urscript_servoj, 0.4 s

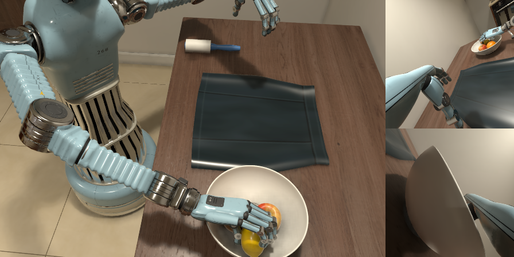R joints 104 34 -111 57 -36 -15 127, 847 18 63, 58 -7 -82, 61 70 37, 53, tips 16 55 128, 24 124 128, 6 126 128, -11 120 122, -28 120 106. L joints -6 75 72 120 88 -95 15, 406 439 259, 0 0 -100, -100 0 0, 108, tips 16 -23 126, 25 -155 127, 7 -155 127, -11 -156 122, -28 -156 103. Torso joints 218. Camera 980 -270 824, -49 40 -77, 64 77 0
servoj([1.8185, 0.6017, -1.9429, 1.0009, -0.6201, -0.2531, 2.2096]) # right
rq_move(130) # right
set_thumb([0.016, 0.055, 0.128]) # right
set_index([0.024, 0.124, 0.128]) # right
set_middle([0.006, 0.126, 0.128]) # right
set_ring([-0.011, 0.120, 0.122]) # right
set_little([-0.028, 0.120, 0.106]) # right
servoj([-0.1058, 1.3074, 1.2643, 2.0939, 1.5433, -1.6581, 0.2618]) # left
rq_move(0) # left
set_thumb([0.016, -0.023, 0.126]) # left
set_index([0.025, -0.155, 0.127]) # left
set_middle([0.007, -0.155, 0.127]) # left
set_ring([-0.011, -0.156, 0.122]) # left
set_little([-0.028, -0.156, 0.103]) # left
set_torso([0.218])

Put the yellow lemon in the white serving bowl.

servoj([1.8226, 0.6086, -1.9371, 1.0071, -0.6208, -0.2464, 2.2027]) # right
rq_move(165) # right
set_thumb([0.017, 0.068, 0.128]) # right
set_index([0.024, 0.110, 0.126]) # right
set_middle([0.006, 0.117, 0.127]) # right
set_ring([-0.011, 0.117, 0.122]) # right
set_little([-0.027, 0.121, 0.106]) # right
servoj([-0.1058, 1.3082, 1.2653, 2.0933, 1.5435, -1.6591, 0.2621]) # left
